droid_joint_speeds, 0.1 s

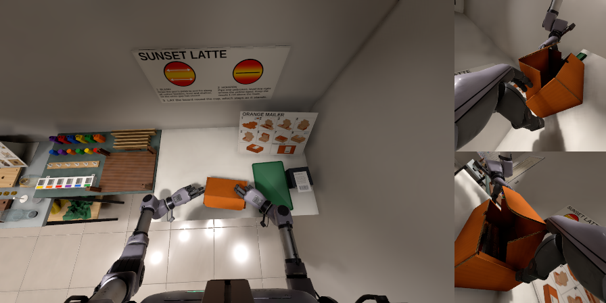R joints -25 2 98 85 -46 -119, 323 -89 109, 56 31 -77, 32 77 55, 77, tips 15 2 125, 25 95 125, 5 91 125, -11 41 61, -27 38 55. L joints -6 16 61 115 -72 -135, 324 162 73, 43 -61 -67, -17 67 -72, 70, tips 15 -4 125, 24 -90 126, 5 -89 126, -11 -40 66, -27 -38 60. Torso joints 739. Base. Camera 216 -1 976, 36 -1 -93, -2 -100 0

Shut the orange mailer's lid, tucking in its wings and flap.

[0.20, -0.08, 0.43, -0.99, -0.35, 1.19, 0.15, 0.000, 0.000, 0.000, 0.000, 0.000, 0.000, 0.000, 0.000, 0.000, 0.000, 0.000, 0.000, 0.000, 0.000, 0.000, -0.42, 0.30, 1.14, 0.03, 0.40, 0.84, 0.27, 0.000, 0.000, 0.000, 0.000, 0.000, 0.000, 0.000, 0.000, 0.000, 0.000, 0.000, 0.000, 0.000, 0.000, 0.000, -0.001, 0.000, 0.000, 0.00]
